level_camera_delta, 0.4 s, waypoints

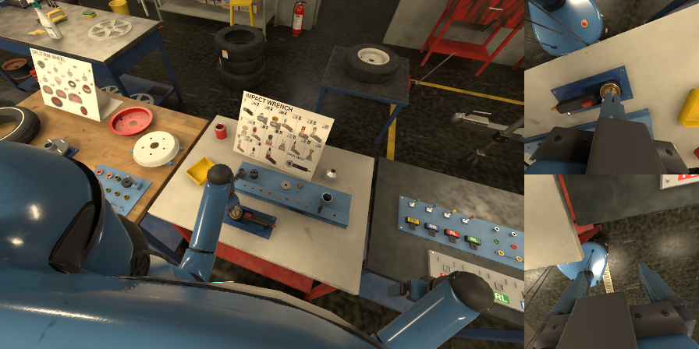R 446 748 52, 0 100 0, 94 0 -34, 94. L -120 776 360, 0 100 0, -64 1 76, 2. Base. Camera 1733, 1 83 55, 100 -1 0

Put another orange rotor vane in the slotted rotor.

R500500500500500500500 L500504500500500500499 B500500500
